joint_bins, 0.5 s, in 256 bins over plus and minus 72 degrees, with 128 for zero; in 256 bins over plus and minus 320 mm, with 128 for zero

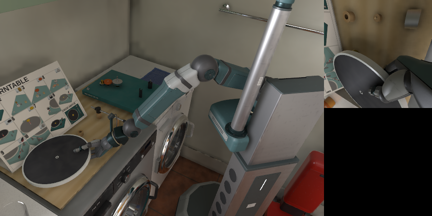R joints -93 62 77 -16 172, 32 794 937, -14 99 7, 11 8 -99, 7, tips 18 42 124, 20 65 123, 5 64 124. Torso joints 670. Base. Camera -662 705 1678, 75 -26 -60, -26 -96 9

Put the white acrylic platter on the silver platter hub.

128 129 131 110 128 0 128 128 128 128 128 128 128 128 128 128 128 128 128
